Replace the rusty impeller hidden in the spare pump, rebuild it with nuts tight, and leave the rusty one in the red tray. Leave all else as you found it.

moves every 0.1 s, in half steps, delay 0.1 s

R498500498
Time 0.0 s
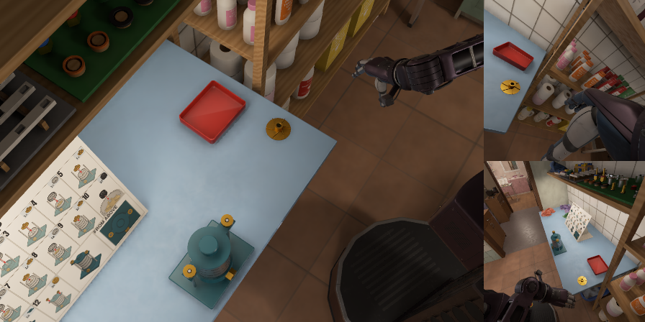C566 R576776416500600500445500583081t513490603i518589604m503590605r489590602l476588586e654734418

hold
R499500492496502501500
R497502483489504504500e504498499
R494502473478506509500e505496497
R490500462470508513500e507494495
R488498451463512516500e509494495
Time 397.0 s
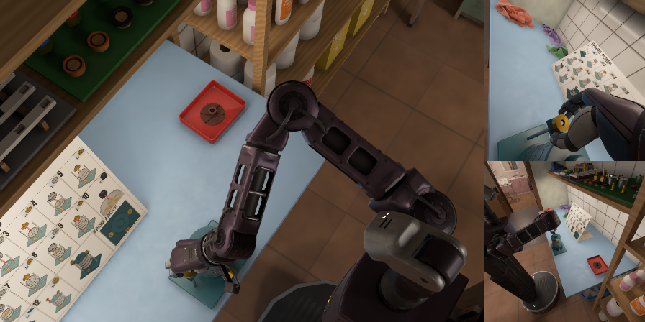C566 R472785310501600501401501487030t512517604i520560605m505560605r492535548l482535544e522713367

R501498499497410500500l500500503
R499498499497428500500r500500503l500500503
R496498498499442501500r500500502l500499502e502512509
R495498497501442501500r500500502l500499502e502576538
R499500499500430500500e502624547
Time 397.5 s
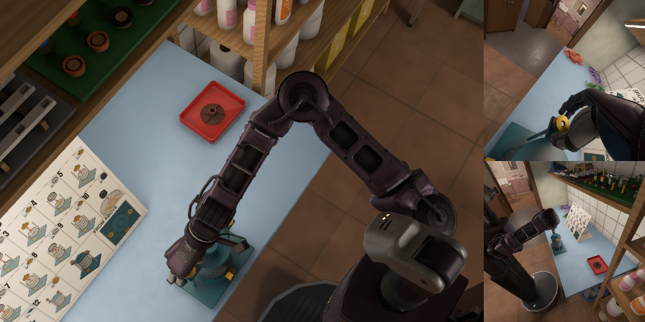C566 R472785310500600501432500427031t512517604i520561605m505561605r492534553l482533548e527708370

R501500501499416499500r500500502l500500502
R503500500499406499500
R502500496500398500500
R500502494500392500500r500500501e449534444
R500500494500390500500
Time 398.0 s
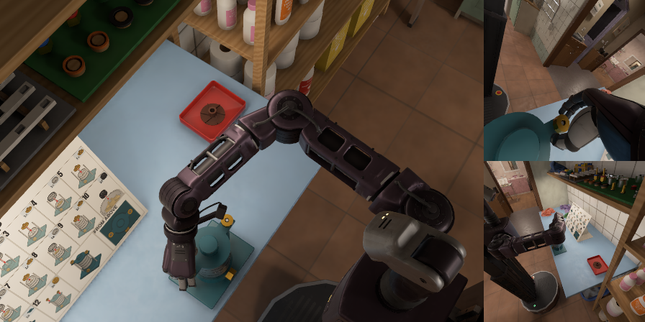C566 R473785310500600500503500400031t512517604i520561605m505561605r492534555l482533550e523734373

R499498496501420501500
R500500497501462501500
R501500499
hold
hold
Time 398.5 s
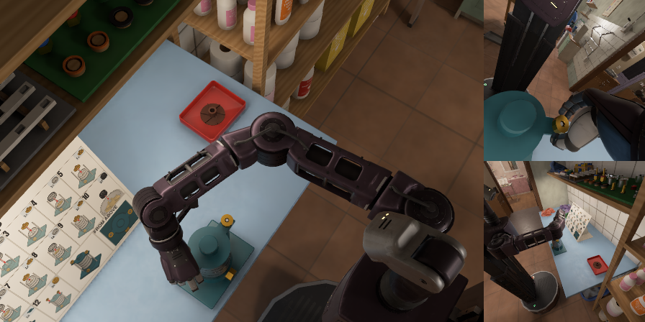C566 R472785310500600499547499412031t512517604i520561605m505561605r492534556l482533550e515737363

hold
hold
hold
Rt500505500i500496500m500495500e500488500
R501500499
Ri500496500m500495500
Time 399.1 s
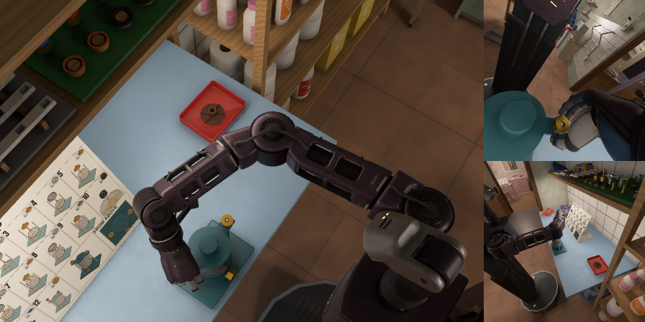C566 R472785310500600500547500412030t512518604i520560605m505560605r492534556l482533550e515736363

Ri500496500m500495500
R501500499500504500500t500499500i500496500m501500500
R501500499500512500500i500495500
R500502500500546500500t500504499i500499500m500497499
R500502500501582501500t501510498i499497499m500494498r500500498l501500499
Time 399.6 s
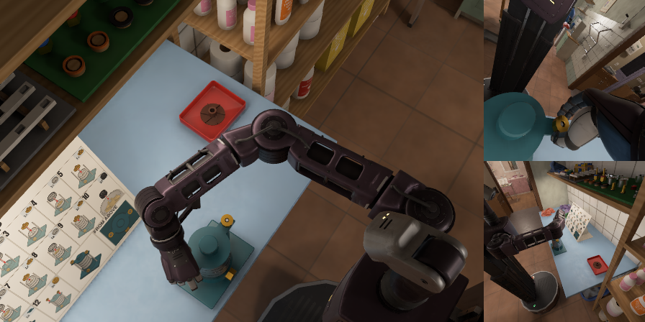C566 R472785310500600500541500409024t512519605i520555606m506557606r492534556l482533550e515735363

R500500500501604501500t501514497i499495498m499492498l501500498e552460564
R500498500500606500500t502513497i498493497m500492497r500500497
R501498499499600501500l501500498e534422526
R500498497499588501500i498492498m500492497r500500498l501500498e521404500
R500498497499578501500r500500498e507382466
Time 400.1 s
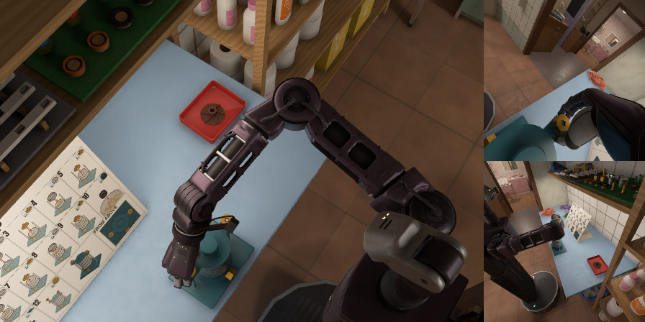C566 R472785310500600501458501409021t512522604i520556605m506556605r492534553l483533548e525725375

R501498499499566501500r500500498l500500498e500390449
R503498500500556500500e500434465
R503500497499552499500t501512497i499493498r500500498l500500498e501500501
R501500499499560499500e500548527
R501500501499578501500
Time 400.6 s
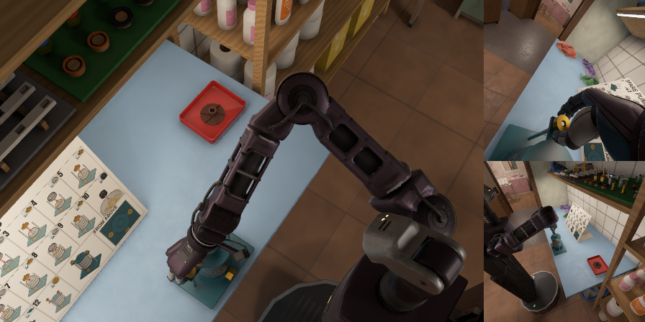C566 R472785310501600501417501444021t511522604i520555605m505556605r492533550l483533545e526706369

R500498500501598501500r500501498l500501499
R500498497501608501500
R500498497501612501500e451494431
R501498499501612501500
R501498499501600501500e459480416
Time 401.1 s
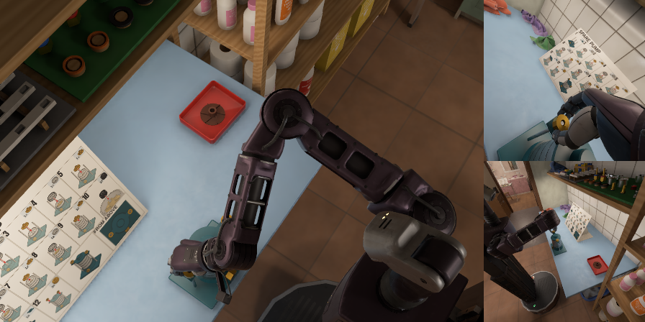C566 R472785310500600500404500528021t512522604i520555605m505555605r492534548l482534544e519714364

R501498499501562501500
Rr499501499l500501499
R503498500501506499500t502510498i499494499m500494498
Rt502508498i499495499m500495498
Rt501508498r500501500
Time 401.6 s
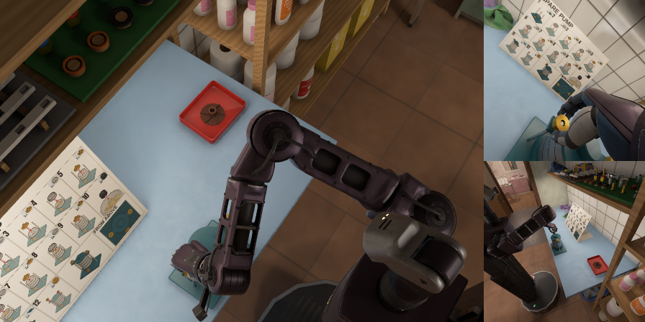C566 R472785310500600500421499561021t512522604i520555605m505555605r491535547l482535543e514712352

R501498499500498500500t500504499i499498499m500498499
R501498499500496500500t499500500i500500499m500501500r500499500
R501498499500468500500t500498500i500502500m500502500r500499500e511508528
R500498497500430500500t500496500i500504500m500504500e527500554
R501500499499402499500t500496500i500504500m500504500
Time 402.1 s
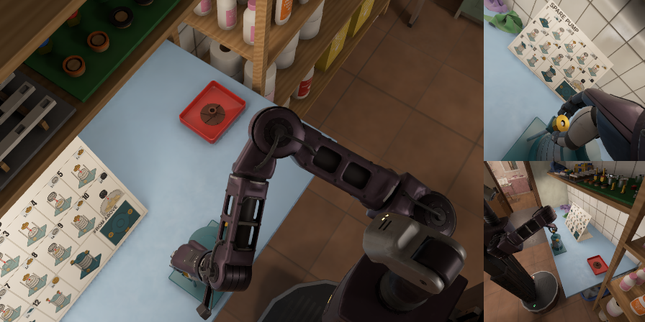C566 R472785310500600500413500549025t512520604i520557605m505558606r492535547l482535543e514712354

R503500500500394500500t500498500i500504500m500504500l500500501
R503500500500392500500m500502500r500500503
R501500499499390499500r500499503l500499504
R500498497499402499500r500499506l500499503
R499496499499424501500l501499505
